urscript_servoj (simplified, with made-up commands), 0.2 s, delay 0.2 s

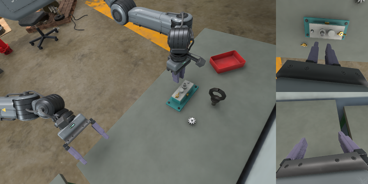R joints 12 50 -52 110 13 -49 -132, 524 -244 954, 79 0 -62, 10 -99 12, 94. L joints 33 0 7 58 -70 -95 -123, 569 205 912, 0 1 -100, -12 -99 -1, 23. Torso joints 560. Base. Camera 818 -193 1456, -51 34 -79, 73 65 -20
right: servoj([0.2138, 0.8642, -0.9159, 1.9177, 0.2267, -0.8634, -2.3115])
right: rq_move(0)
left: servoj([0.5844, -0.0083, 0.1235, 1.0178, -1.2177, -1.6584, -2.1389])
left: rq_move(192)
set_torso([0.560])
set_base([0.000, 0.000, 0.0000])

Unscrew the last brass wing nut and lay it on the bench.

right: servoj([0.2137, 0.8642, -0.9160, 1.9161, 0.2264, -0.8619, -2.3113])
left: servoj([0.7464, 0.0574, -0.1563, 0.7980, -1.3139, -1.4161, -2.7278])
